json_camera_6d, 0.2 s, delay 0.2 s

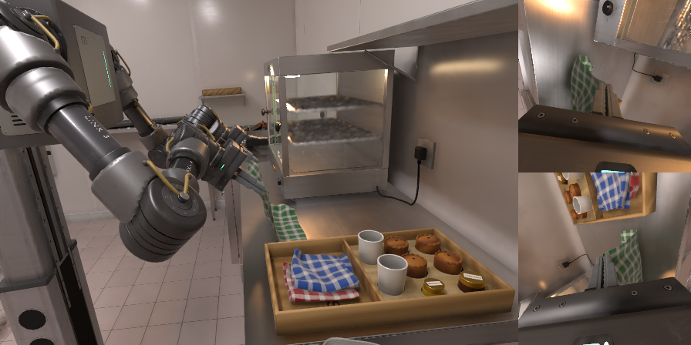R -1 36 792, 81 54 23, -58 79 21, 2. L -17 -37 1024, 76 59 25, 64 -75 -18, 2. Base. Camera 456, -7 -95 -30
{"right": {"position": [-0.001, 0.036, 0.792], "rotation": [0.068, 0.299, -0.952, -0.582, 0.787, 0.205], "gripper": 0.002}, "left": {"position": [-0.017, -0.037, 1.024], "rotation": [-0.074, -0.299, 0.951, 0.640, -0.746, -0.185], "gripper": 0.002}, "base": [0.000, 0.000, 0.000]}

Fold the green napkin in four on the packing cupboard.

{"right": {"position": [-0.043, 0.081, 0.803], "rotation": [0.069, 0.296, -0.953, -0.669, 0.722, 0.176], "gripper": 0.002}, "left": {"position": [-0.059, 0.009, 1.035], "rotation": [-0.067, -0.302, 0.951, 0.679, -0.712, -0.178], "gripper": 0.000}, "base": [0.000, 0.000, 0.000]}
